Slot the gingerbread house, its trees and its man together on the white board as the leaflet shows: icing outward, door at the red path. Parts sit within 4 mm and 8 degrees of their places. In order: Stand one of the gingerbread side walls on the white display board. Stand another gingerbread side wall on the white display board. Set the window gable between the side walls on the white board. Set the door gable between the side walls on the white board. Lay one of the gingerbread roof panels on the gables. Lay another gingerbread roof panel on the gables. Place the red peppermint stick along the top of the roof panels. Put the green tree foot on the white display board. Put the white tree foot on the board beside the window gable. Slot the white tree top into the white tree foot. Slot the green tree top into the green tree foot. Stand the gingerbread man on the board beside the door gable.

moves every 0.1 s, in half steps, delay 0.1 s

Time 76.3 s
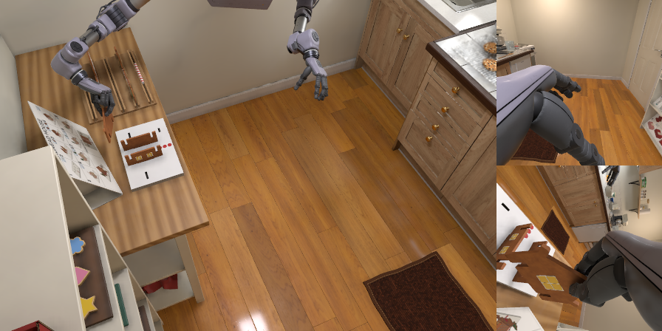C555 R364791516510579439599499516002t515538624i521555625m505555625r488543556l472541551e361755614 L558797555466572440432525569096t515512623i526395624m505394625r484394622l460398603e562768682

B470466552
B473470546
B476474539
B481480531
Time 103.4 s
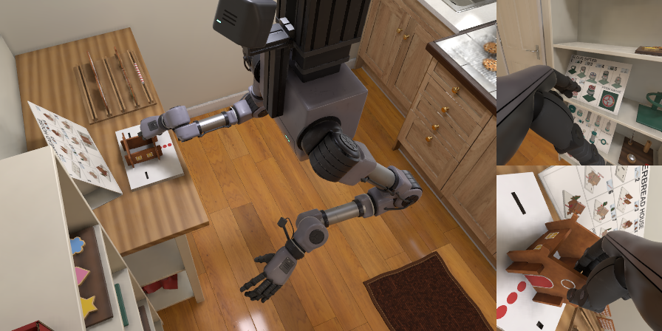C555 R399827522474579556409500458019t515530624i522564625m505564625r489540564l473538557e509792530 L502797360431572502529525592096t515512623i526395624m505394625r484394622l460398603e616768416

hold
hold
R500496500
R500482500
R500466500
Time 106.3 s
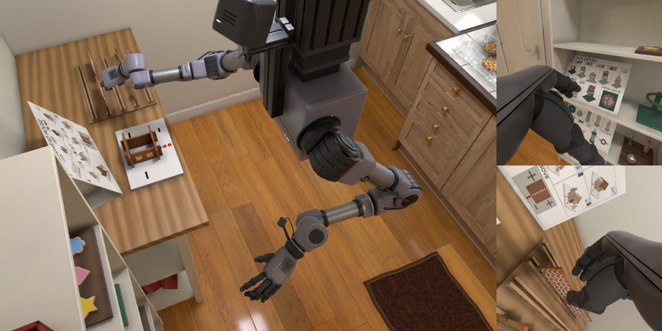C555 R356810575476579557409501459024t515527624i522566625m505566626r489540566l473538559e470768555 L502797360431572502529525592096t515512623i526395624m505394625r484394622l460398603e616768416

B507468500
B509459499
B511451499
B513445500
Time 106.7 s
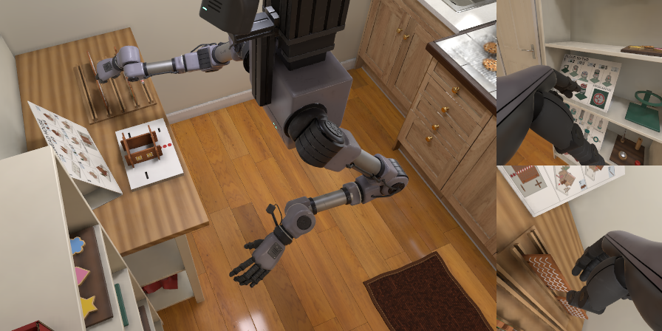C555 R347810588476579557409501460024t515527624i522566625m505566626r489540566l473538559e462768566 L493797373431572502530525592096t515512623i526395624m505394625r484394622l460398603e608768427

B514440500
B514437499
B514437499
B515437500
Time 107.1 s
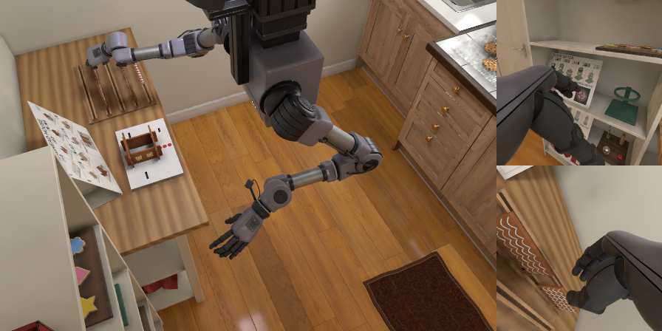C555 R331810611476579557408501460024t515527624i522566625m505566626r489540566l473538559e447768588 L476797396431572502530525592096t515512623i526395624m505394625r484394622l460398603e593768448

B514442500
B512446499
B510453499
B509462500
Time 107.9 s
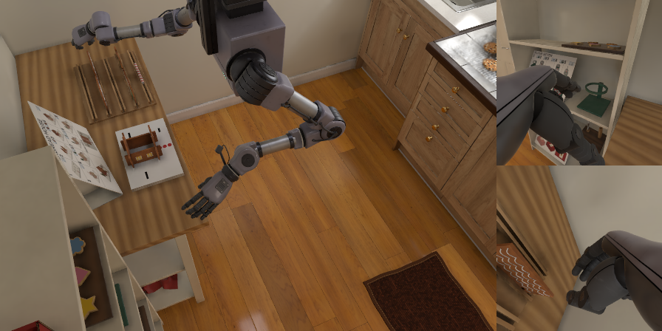C555 R309809642476579557408501460024t515527624i522566625m505566626r489540566l473538559e423768621 L454798427431572502530525592096t515512623i526395624m505394625r484394622l460398603e568768482

hold
hold
hold
hold
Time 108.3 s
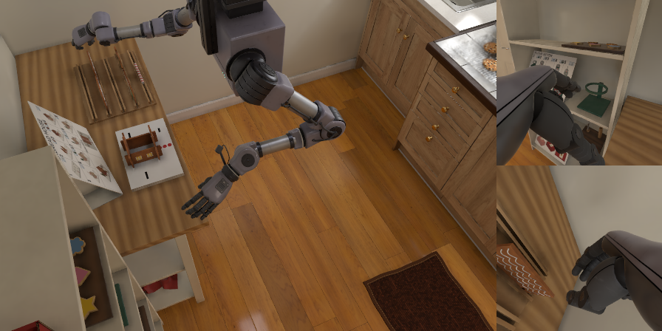C555 R309810642476579557408501460024t515527624i522566625m505566626r489540566l473538559e423768622 L454797427431572502530525592096t515512623i526395624m505394625r484394622l460398603e568768482

R500516498
R498534498
R497548496
R497554496
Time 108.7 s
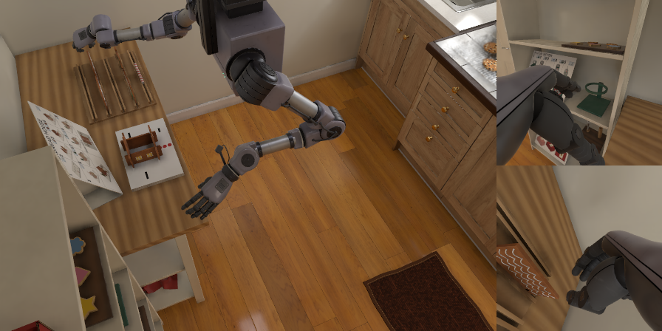C555 R308815642476579557408501460024t515527624i522566625m505566626r489540566l473538559e422769620 L454797427431572502530525592096t515512623i526395624m505394625r484394622l460398603e568768482

R497546496500498502500
R499534496
R500516498
R500504500
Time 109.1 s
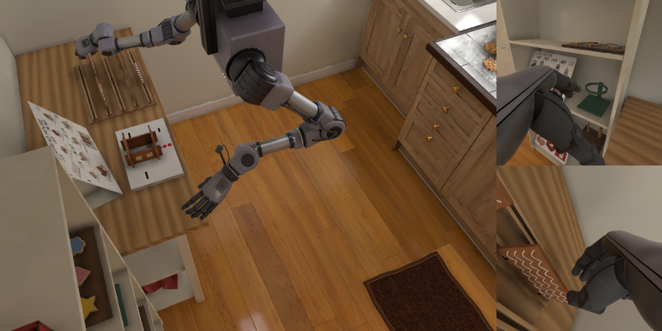C555 R308824641475579557409501459024t515527624i522566625m505566626r489540566l473538559e421772614 L454797427431572502530525592096t515512623i526395624m505394625r484394622l460398603e568768482

hold
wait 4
R500500498
hold
hold
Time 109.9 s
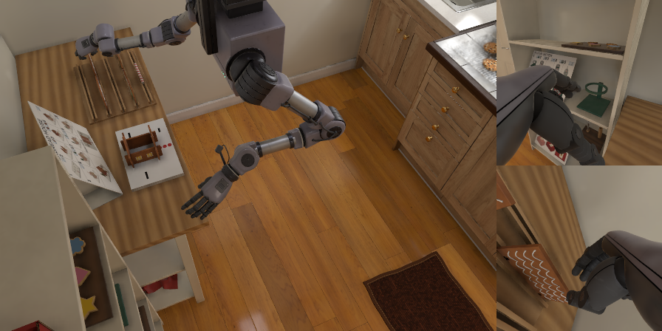C555 R308824641475579557409500459024t515527624i522566625m505566626r489540566l473538559e421772614 L454797427431572502530525592096t515512623i526395624m505394625r484394622l460398603e568768482

hold
R500512500498500500500
R500526500t500502500i500499500m500498500
R502536500t501503500
R502538502t501508498i500497499m500496498r500500498l500500499
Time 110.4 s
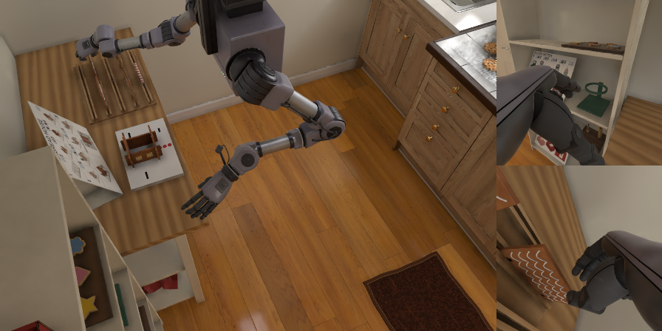C555 R308826641475579556409500459023t515528624i522566625m505565626r489540566l473538559e420773612 L454797427431572502530525592096t515512623i526395624m505394625r484394622l460398603e568768482

R500532500t500502500i500498500m500497500r500499500l500499500
R500522500t500501500i500499500m500499500r500500501
R500512500t500505498i500497499m500497499r500500499l500500499
R500504500t500500501i500499500m500499500r500500501l500501500
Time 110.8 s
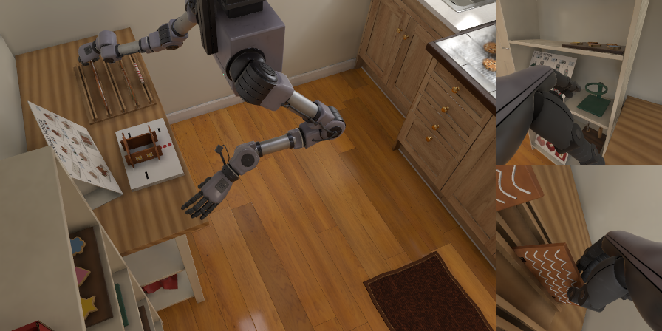C555 R308833641475579556409500459016t515532624i522564625m505562625r489540566l473537559e418774609 L454797427431572502530525592096t515512623i526395624m505394625r484394622l460398603e568768482

Rt500502500m500499500r500501500
Rt501506499i500497500m500497499r500500498l500500499
Rt500500501i500499500m500499500r500500501l500500501
Rt500502501i500497501m500496501r500500501
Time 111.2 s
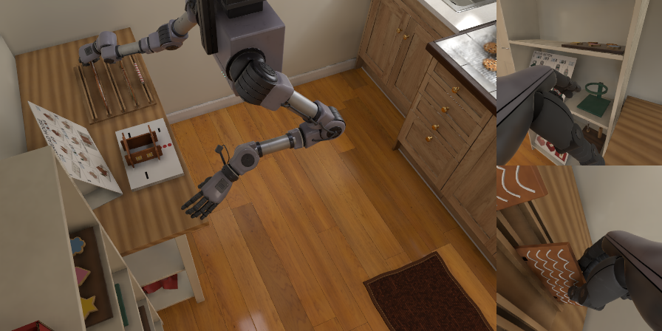C555 R308834641475579556409500459011t515535624i522562625m505560625r489541565l473538559e418774608 L454797427431572502530525592096t515512623i526395624m505394625r484394622l460398603e568768482

Rt499501501i500497501l500500501
Rt500504500i500496500m500496500
Rt500505500i499493500m500494500
Rt500500499m500499500
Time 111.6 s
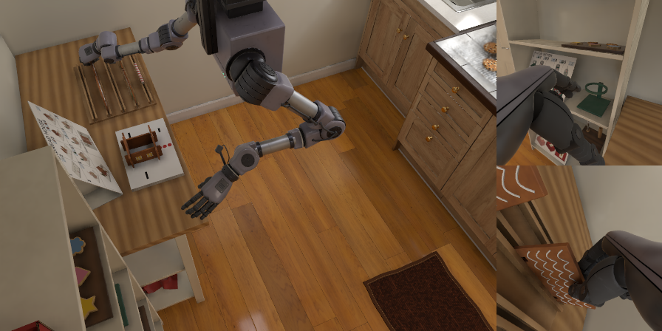C555 R308834641475579556409500459006t515537625i521558626m505557626r489540566l473538560e418774608 L454797427431572502530525592096t515512623i526395624m505394625r484394622l460398603e568768482

Rt500502499i500497499m500498499
Rt501510497i500497498m500496498r500500499l500500499
Rt502517494i500495497m500493496r500500497l500500497
Rt502520493i499492497m500492496
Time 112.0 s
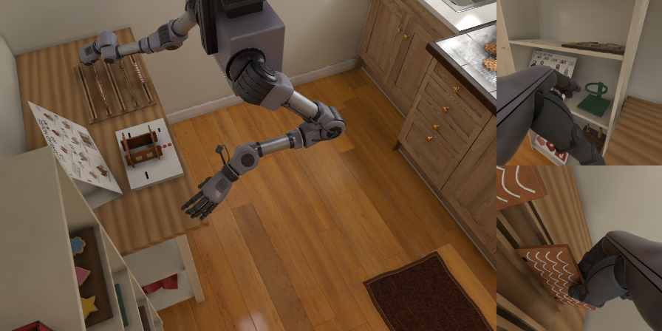C555 R308834641475579556409500459004t515536625i521555626m505555626r489540566l473538559e418774608 L454797427431572502530525592096t515512623i526395624m505394625r484394622l460398603e568768482

Rr500500497
Rm500491496r500500497l500500498
Rl500500498
Rr500500497l500500498
R500496500l500500498
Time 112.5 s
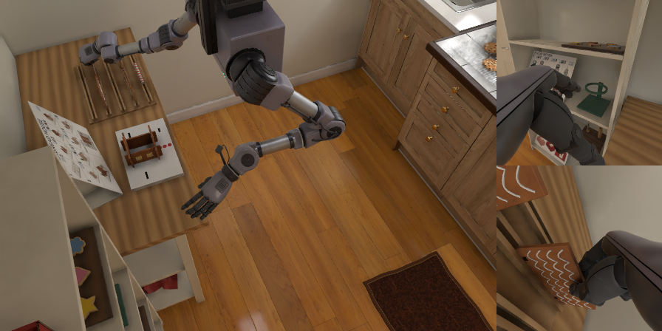C555 R308834641475579556409500459002t515539624i521556626m505555626r489541561l473538555e418774608 L454797427431572502530525592096t515512623i526395624m505394625r484394622l460398603e568768482

R500482500r500501497l500501498
R500464500
R507452491504496497500r500501497l500501498
R516444477507488495500
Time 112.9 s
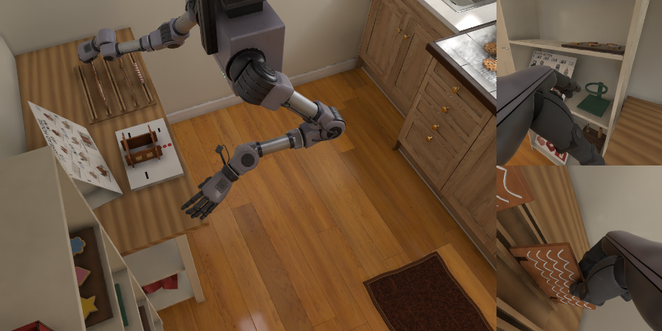C555 R308828640475579556409500459002t515539624i521556626m505555626r488541558l473539553e419773611 L454797427431572502530525592096t515512623i526395624m505394625r484394622l460398603e568768482

R529456457511480492500
R538470445515474491500i499491496r500501499l500501499
R543476440519472491500
R543476440518470489500
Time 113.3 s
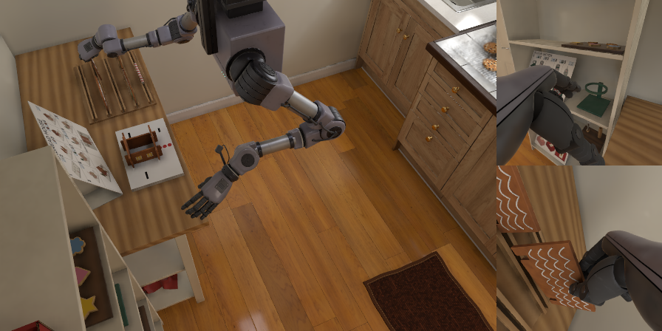C555 R316819629468573560419512443002t515539624i521556625m505555626r488543556l472540551e430774620 L454797427431572502530525592096t515512623i526395624m505394625r484394622l460398603e568768482

R543476438516470489500
R541476441516470489500
R541478441518470489500
R541476439518470489500
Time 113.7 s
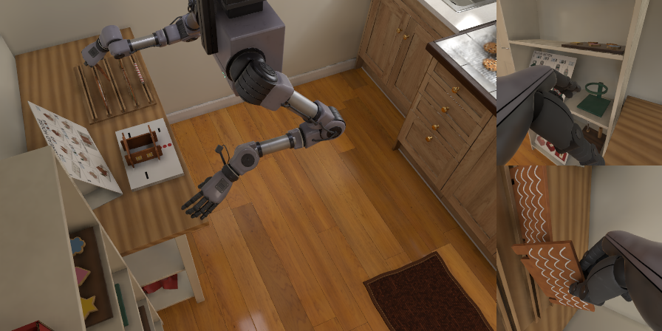C555 R325813615460568562435526429002t515539624i521556625m505555626r488543556l472540551e437775622 L454797427431572502530525592096t515512623i526395624m505394625r484394622l460398603e568768482

R541476441516472489500
R541474441518472489500
R541476443518472487500
R541476441516470487500
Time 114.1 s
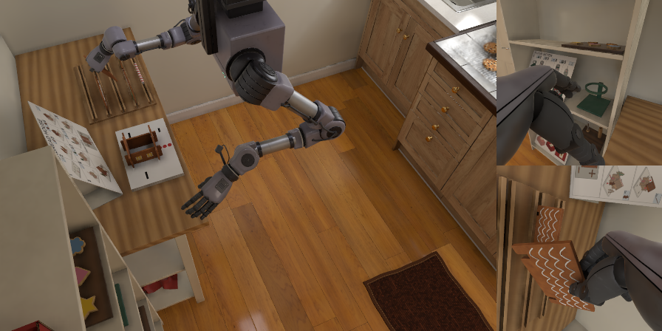C555 R333808604453563561451539422002t515539624i521556625m505555626r488543556l472540551e439777621 L454797427431572502530525592096t515512623i526395624m505394625r484394622l460398603e568768482

R541476441516470489500
R543476438518470489500
R541476439518470489500
R541476441518472489500
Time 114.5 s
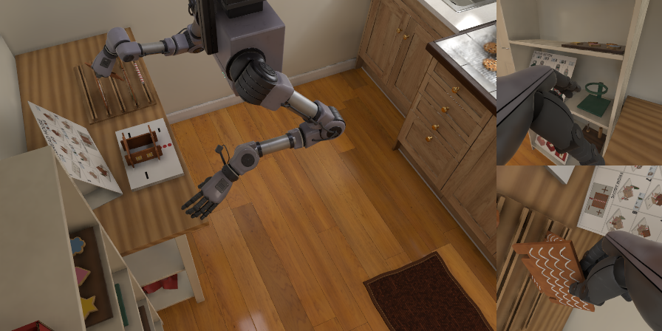C555 R342802590444559558474553419002t515539624i521556625m505555626r488543556l472540551e442782614 L454797427431572502530525592096t515512623i526395624m505394625r484394622l460398603e568768482

R541476441518472489500
R539476441518472489500
R537476443516472489500
R534478450515476491500
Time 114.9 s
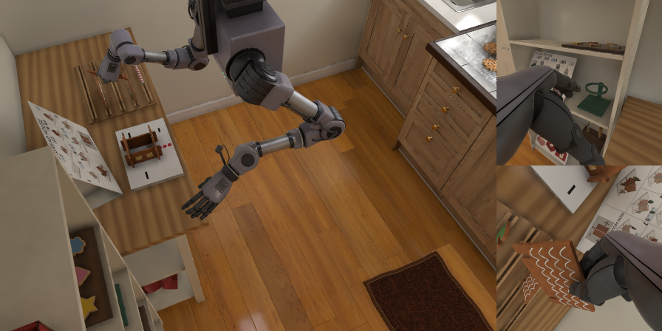C555 R350797578436557552495565424002t515539624i521556625m505555626r488543556l472540551e444790596 L454797427431572502530526592096t515512623i526395624m505394625r484394622l460398603e568768483

R526482461513482492500
R517490471509488494500
R506494485504494497500
hold
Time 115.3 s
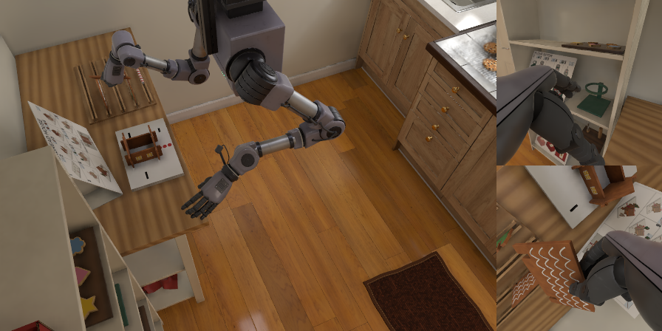C555 R355794570432556548507570429002t515539624i521556625m505555626r488543556l472540551e445794579 L454797427431572502530526592096t515512623i526395624m505394625r484394622l460398603e568768482

hold
R500500500
B499501501
B495507508
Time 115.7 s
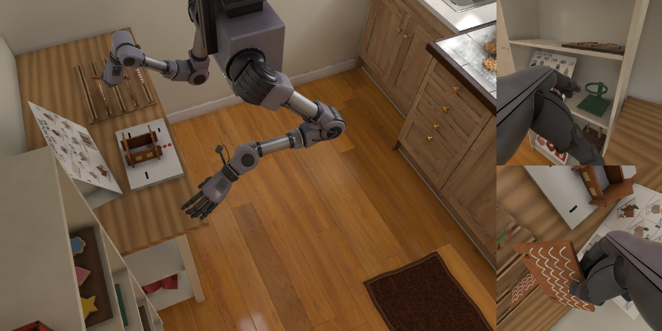C555 R355793570433556548508570429002t515539624i521556625m505555626r488543556l472540551e445794578 L454797427431572502530525592096t515512623i526395624m505394625r484394622l460398603e568768482

B487518520
B478529533
B470538543
B466543549
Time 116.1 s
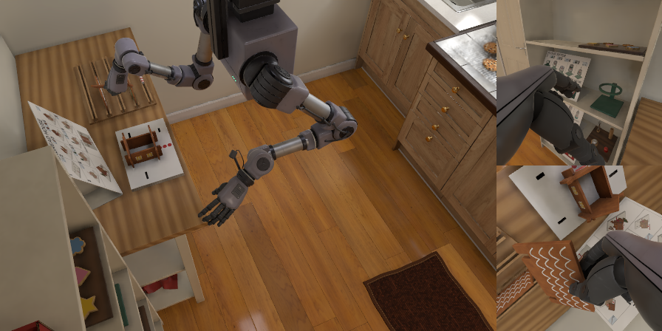C555 R362793554429556543513570430002t515539624i521556625m505555626r488543556l472540551e449794570 L471797418431572497523525594096t515512623i526395624m505394625r484394622l460398603e578768482

Rt503516494m500491495 B464544551
B466541549
B473534540
B480526530
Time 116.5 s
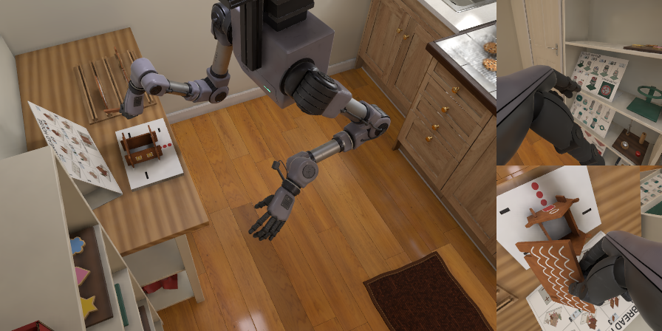C555 R381794523424556532523570433002t516539624i521556625m505554625r488543556l472540551e465794552 L509797405432572487509525596096t515512623i526395624m505394625r484394622l460398603e605768484

R498498500500498500500 B489514516
hold
hold
Rt501517494m500493497
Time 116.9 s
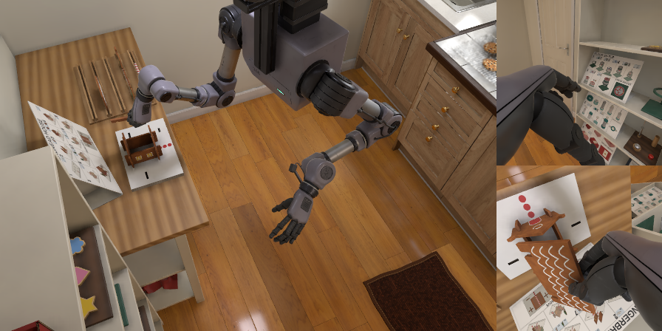C555 R387793515422556528527571434002t516539624i521556625m505554625r488543556l472540551e471794546 L520797403433572484504525597096t515512623i526395624m505394625r484394622l460398603e616768486

hold
hold
hold
R500516502504498499500
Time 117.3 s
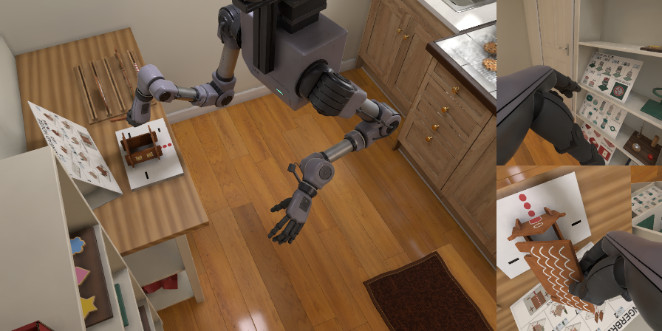C555 R387793515422556528527570434002t516539624i521556625m505555625r488543556l472540551e471794546 L520797403433572484505525597096t515512623i526395624m505394625r484394622l460398603e615768487

R501534504508496499500
R501552504512494496500
R501566504512492496500
R503572504508494497500
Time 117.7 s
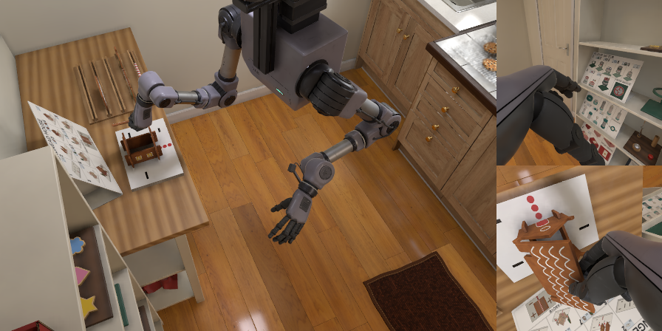C555 R387802516422556529530574440002t516539624i521556625m505555625r488543556l472540551e474794546 L520797403433572484504525597096t515512623i526395624m505394625r484394622l460398603e615768487

R502568502504498499500
R500552500
R502536500
R502518500500498500500
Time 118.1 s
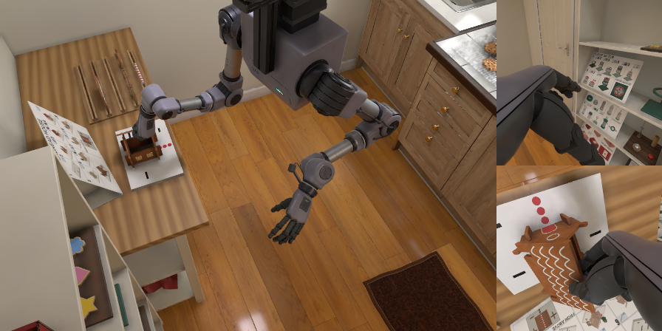C555 R387815516422555530532575443002t516539624i521556625m505555625r488543556l472540551e480795548 L520797403433572484504525597096t515512623i526395624m505394625r484394622l460398603e615768487

hold
Rt500516494i499489496m500492496
hold
hold
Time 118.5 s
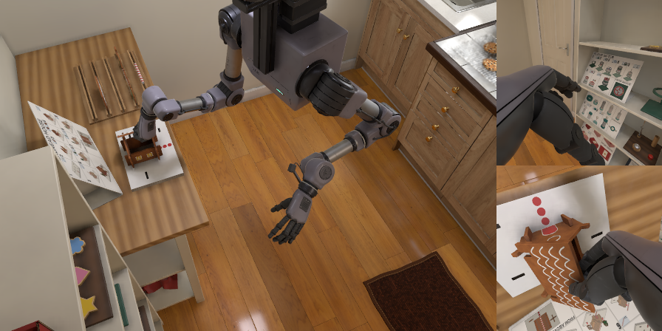C555 R387817516422555529532575443002t515539624i521556625m505555625r488543556l472540551e481795548 L520797403433572484504525597096t515512623i526395624m505394625r484394622l460398603e615768487

hold
R498500502
hold
hold
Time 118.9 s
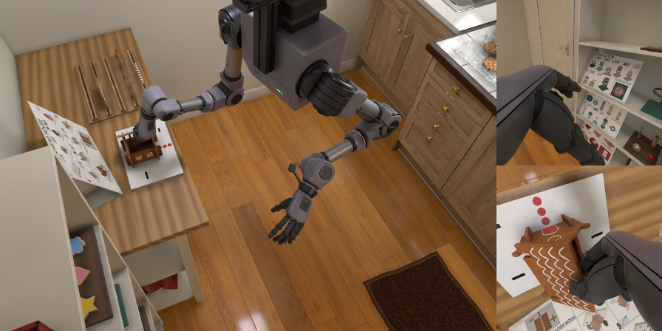C555 R387817516422555529532575443002t515539624i521556625m505555625r488543556l472540551e480795549 L520797403433572484504525597096t515512623i526395624m505394625r484394622l460398603e615768487

hold
R498504502500502500500
R497508505500504500500
R497510509
R496512511
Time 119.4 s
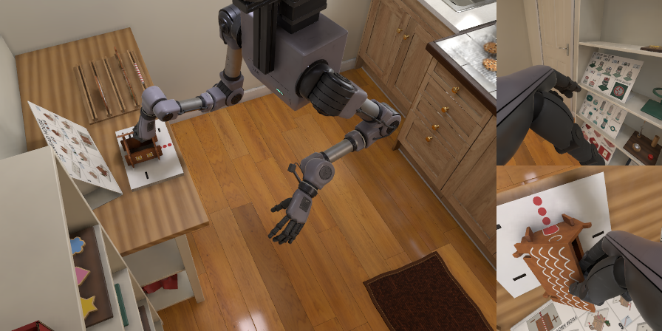C555 R387818517423556530532575442002t515539624i521556625m505555625r488543556l472540551e480795549 L520797403433572484504525597096t515512623i526395624m505394625r484394622l460398603e615768487

R494514513
R496514511
R497512509
R497510507
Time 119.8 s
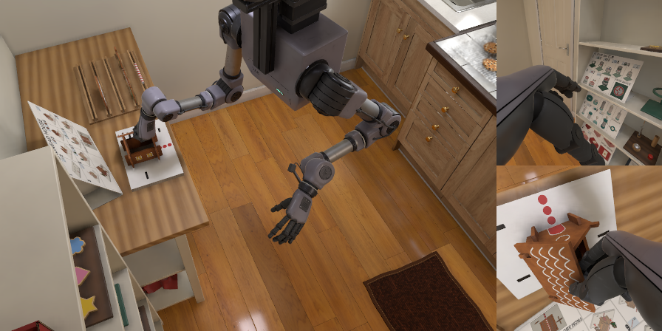C555 R386821519423555530531575442002t515539624i521556625m505555625r488543556l472540551e480795553 L520797403433572484505525597096t515512623i526395624m505394625r484394622l460398603e615768486

R497506505
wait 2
Rt501512496i499492497m500494497
Rt500504499i500497499m500498499
Rt500499500i500501500m500501500
hold
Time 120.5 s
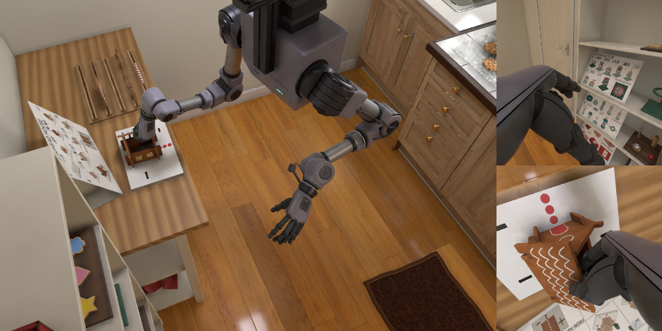C555 R385822520423555530531575442005t515537625i521557626m505556626r488543556l472540551e480795555 L520797403433572484504525597096t515512623i526395624m505394625r484394622l460398603e615768487

Ri500501500m500501500
Rt500499500i500501500m500501500
Rt500497500i500503500m500503500
Rt500493500i501506500m500506500r500499503l500499502
Rm500507500r500499505l500499504
Rr500499505l500499504
